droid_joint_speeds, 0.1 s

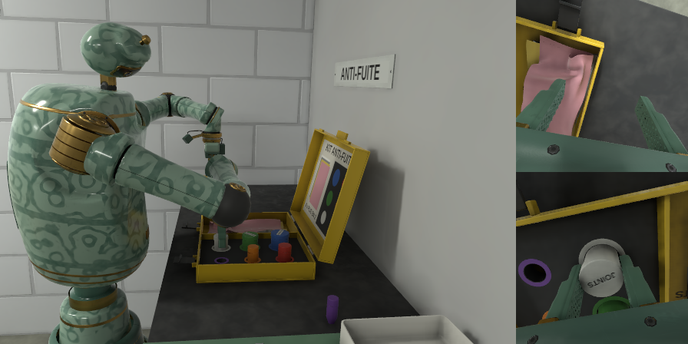R joints 74 9 -88 105 105 -116 135, 359 27 874, 1 -1 -100, 2 100 -1, 40. L joints 119 73 -111 136 127 -103 95, 341 289 1006, -1 0 -100, 0 100 0, 80. Torso joints 321. Base. Camera 284 -1053 1328, 16 96 -22, 99 -16 2

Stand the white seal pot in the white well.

[-0.05, -0.01, -0.02, -0.04, -0.07, 0.03, -0.04, 0.68, 0.00, 0.00, 0.00, -0.01, 0.00, 0.00, -0.01, 0.27, 0.000, 0.000, 0.000, 0.00]
